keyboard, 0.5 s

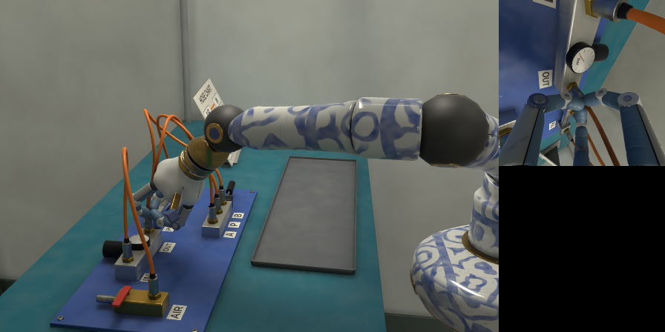R -181 426 930, -59 74 34, -65 -68 35, 1, tips 0 -5 130, 10 5 134, -9 4 134. Base. Camera 497, 0 34 94, 100 0 0

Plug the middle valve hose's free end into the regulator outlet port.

> r1 z15 thumb 0 -19 6 index 20 12 11 middle -22 13 11
